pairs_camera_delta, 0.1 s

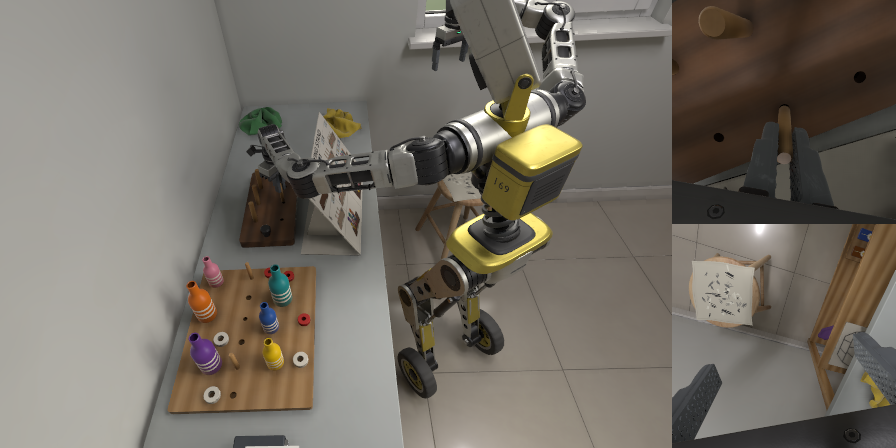R 390 -559 1385, 5 69 73, -87 39 -31, 110. L -191 -126 1377, 6 69 72, 60 -60 53, 11. Base. Camera 1003, -5 -69 -73

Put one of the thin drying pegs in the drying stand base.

L: position x=+2 y=+3 z=+2 rotation rx=+0.1 ry=-0.4 rz=+0.3 grip=-11 | base forward=+0 left=+0 turn_left=+0.0
